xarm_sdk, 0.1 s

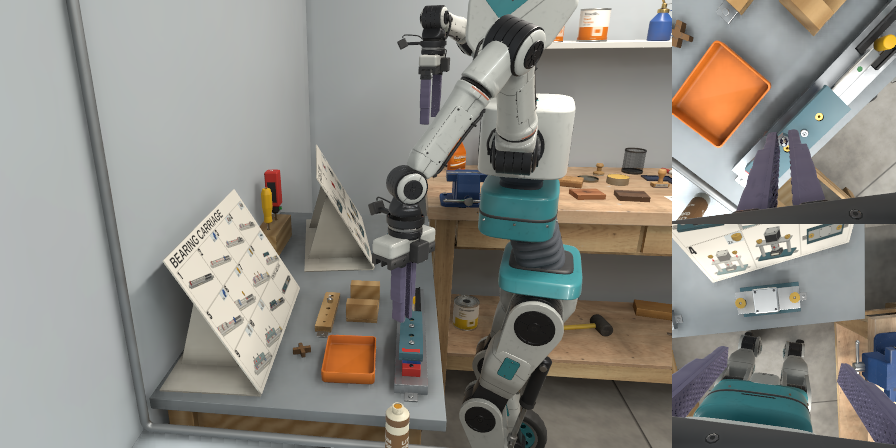R 302 -38 387, 0 0 -100, 0 -100 0, 128. L 211 566 101, 0 0 -100, -42 -91 -1, 12. Base. Camera -16 1461 623, 35 -87 -34, -93 -37 -2
right.set_servo_cartesian([301.9, -38.0, 387.2, -179.9, 0.0, 0.0])
right.set_gripper_position(850)
left.set_servo_cartesian([211.4, 566.5, 100.7, -179.7, 0.0, -24.7])
left.set_gripper_position(78)
base.move(0.0, 0.0, 0.0)

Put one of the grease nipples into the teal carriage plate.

right.set_servo_cartesian([302.0, -37.8, 387.1, -179.9, 0.0, 0.0])
left.set_servo_cartesian([195.5, 574.8, 98.8, -179.7, -0.1, -8.6])
left.set_gripper_position(0)
